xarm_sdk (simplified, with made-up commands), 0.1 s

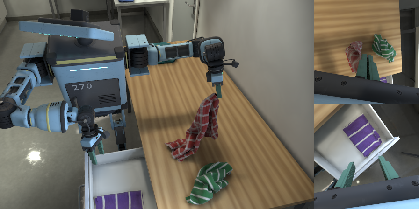R 446 -2 985, 25 9 -97, 88 -45 18, 58. L 344 574 1168, 20 19 -96, 92 -36 13, 3. Base. Camera 1215 106 1893, -75 15 -64, 20 98 0
right.set_servo_cartesian([445.8, -1.8, 984.9, 169.4, -10.9, 64.9])
right.set_gripper_position(447)
left.set_servo_cartesian([343.7, 574.4, 1168.4, 172.5, -14.2, 70.6])
left.set_gripper_position(20)
base.move(0.0, 0.0, 0.0)

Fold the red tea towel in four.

right.set_servo_cartesian([443.4, 3.1, 996.2, 169.3, -14.5, 61.9])
left.set_servo_cartesian([333.5, 562.2, 1211.7, 172.3, -16.1, 69.6])
left.set_gripper_position(29)
base.move(0.0, 0.1, 0.0)
